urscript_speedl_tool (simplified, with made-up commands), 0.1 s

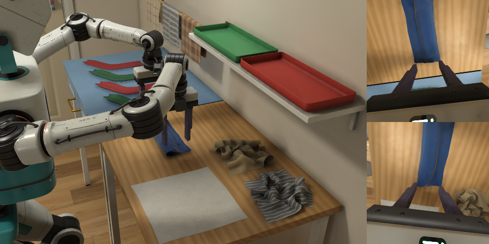R -21 711 1130, 0 100 1, 92 0 39, 68. L -104 712 1332, 0 100 0, -92 -1 -39, 68. Base. Camera 1554, 0 50 87, 100 0 0

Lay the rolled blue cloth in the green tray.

right: speedl(in_tool([0.002, -0.022, 0.010, 0.00, 0.00, 0.00]), a=5)
right: rq_move(120)
left: speedl(in_tool([0.000, 0.032, 0.004, 0.03, 0.02, 0.01]), a=5)
left: rq_move(119)
set_base([0.000, 0.000, 0.00])
